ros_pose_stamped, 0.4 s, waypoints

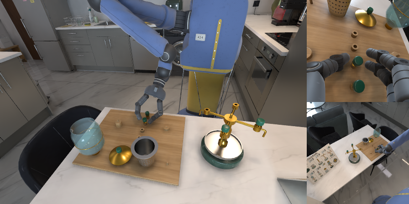R 771 -192 833, 76 -12 -64, 10 -95 29, 34, tips 0 -29 176, 15 27 178, -15 27 178. Base. Camera 1258 102 1343, -72 -36 -59, -40 92 -7
pose: {position: {x: 0.7706, y: -0.1923, z: 0.8334}, orientation: {x: 0.900, y: 0.106, z: 0.408, w: 0.114}}
gripper: {position: 0.0338}
thumb: {thumb_x: 0.0000, thumb_y: -0.0292, thumb_z: 0.1762}
index: {index_x: 0.0152, index_y: 0.0271, index_z: 0.1779}
middle: {middle_x: -0.0152, middle_y: 0.0270, middle_z: 0.1780}
base: {forward: 0.0000, left: 0.0000, turn_left: 0.000}

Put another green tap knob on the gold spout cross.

pose: {position: {x: 0.7705, y: -0.1925, z: 0.8334}, orientation: {x: 0.900, y: 0.106, z: 0.408, w: 0.113}}
gripper: {position: 0.0312}
thumb: {thumb_x: 0.0000, thumb_y: -0.0239, thumb_z: 0.1763}
index: {index_x: 0.0152, index_y: 0.0280, index_z: 0.1780}
middle: {middle_x: -0.0152, middle_y: 0.0231, middle_z: 0.1786}
